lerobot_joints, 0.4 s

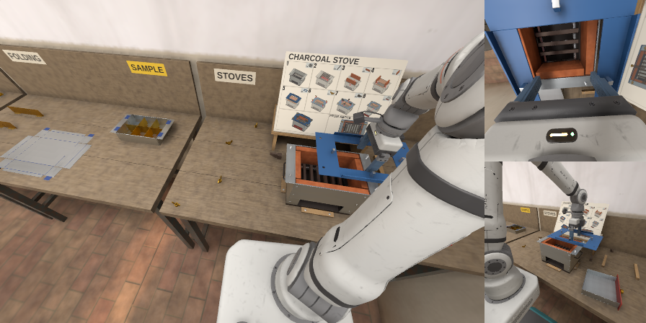R joints 30 6 118 0 56 66, 417 -205 213, 0 0 -100, 100 -9 0, 99. Torso joints 469. Base. Camera -1 157 674, 62 6 -78, 10 -100 0
{"j1.pos": 29.7, "j2.pos": 6.4, "j3.pos": 117.5, "j4.pos": -0.3, "j5.pos": 55.9, "j6.pos": 65.6, "grip.pos": 90, "t1.pos": 468.8, "forward.pos": 0.0, "left.pos": 0.0, "turn_left.pos": 0.0}

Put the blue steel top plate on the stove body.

{"j1.pos": 19.2, "j2.pos": 2.8, "j3.pos": 125.5, "j4.pos": 0.0, "j5.pos": 51.7, "j6.pos": 75.8, "grip.pos": 100, "t1.pos": 469.0, "forward.pos": 0.2, "left.pos": 0.0, "turn_left.pos": 0.0}
